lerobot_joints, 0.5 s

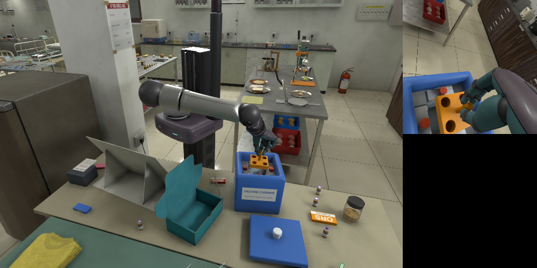R joints -35 69 80 88 -34 62 -64, 46 489 251, -1 -2 -100, -99 14 1, 5, tips 15 35 124, 24 55 125, 6 56 125, -10 43 56, -22 42 51. Torso joints 648. Base. Camera 828 894 793, -64 -60 -47, -68 73 -1
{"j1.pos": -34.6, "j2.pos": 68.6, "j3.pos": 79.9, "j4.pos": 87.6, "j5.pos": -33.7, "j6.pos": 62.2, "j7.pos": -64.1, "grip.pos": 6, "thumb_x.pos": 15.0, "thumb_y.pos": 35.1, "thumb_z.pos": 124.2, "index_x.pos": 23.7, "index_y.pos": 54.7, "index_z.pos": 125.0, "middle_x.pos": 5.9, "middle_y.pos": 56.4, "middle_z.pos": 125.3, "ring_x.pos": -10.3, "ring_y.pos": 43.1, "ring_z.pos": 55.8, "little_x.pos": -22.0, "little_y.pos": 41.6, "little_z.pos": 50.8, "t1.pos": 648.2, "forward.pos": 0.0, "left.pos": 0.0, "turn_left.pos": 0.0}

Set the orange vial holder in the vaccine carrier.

{"j1.pos": -35.2, "j2.pos": 70.5, "j3.pos": 77.9, "j4.pos": 88.3, "j5.pos": -35.0, "j6.pos": 59.9, "j7.pos": -65.4, "grip.pos": 0, "thumb_x.pos": 14.6, "thumb_y.pos": 48.1, "thumb_z.pos": 120.1, "index_x.pos": 22.4, "index_y.pos": 49.0, "index_z.pos": 122.9, "middle_x.pos": 5.4, "middle_y.pos": 49.4, "middle_z.pos": 122.1, "ring_x.pos": -10.6, "ring_y.pos": 42.6, "ring_z.pos": 55.5, "little_x.pos": -21.5, "little_y.pos": 41.6, "little_z.pos": 50.7, "t1.pos": 648.2, "forward.pos": -0.1, "left.pos": 0.0, "turn_left.pos": 0.0}
